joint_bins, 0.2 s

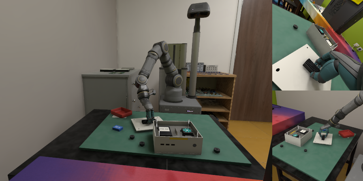R joints 52 25 23 111 43 32 -92, 473 -139 700, -1 1 -100, 90 43 0, 17, tips 13 25 104, 20 54 105, 5 54 105. Torso joints 337. Base. Camera 1182 -65 1010, -96 -19 -21, -20 98 0

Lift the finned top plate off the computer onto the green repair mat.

129 130 129 128 129 128 125 5 128 128 128 128 128 128 128 128 128 128 128 128 128
